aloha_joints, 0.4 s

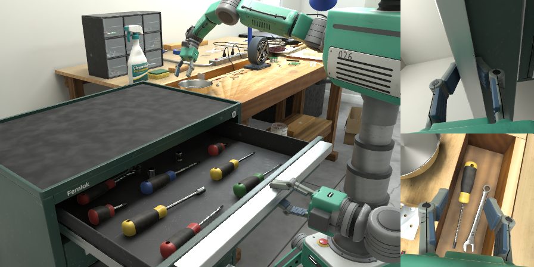R joints 114 44 -62 61 -101 91 -129, 381 -784 75, 50 41 -76, 54 -83 -9, 55. L joints 36 56 129 94 -14 -33 -15, 574 241 67, 47 -88 2, 1 -2 -100, 19. Torso joints 292. Base. Camera 974 762 465, -37 -84 -39, -91 41 -1
[0.624, 0.970, 2.250, 1.637, -0.252, -0.583, -0.269, 0.16, 1.993, 0.769, -1.084, 1.067, -1.761, 1.591, -2.251, 0.47, 0.292, 0.000, 0.000, 0.000]

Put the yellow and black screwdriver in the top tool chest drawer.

[0.645, 0.986, 2.229, 1.645, -0.267, -0.574, -0.244, 0.00, 1.763, 0.838, -0.881, 0.844, -1.755, 1.626, -2.036, 0.34, 0.293, 0.000, 0.000, 0.000]
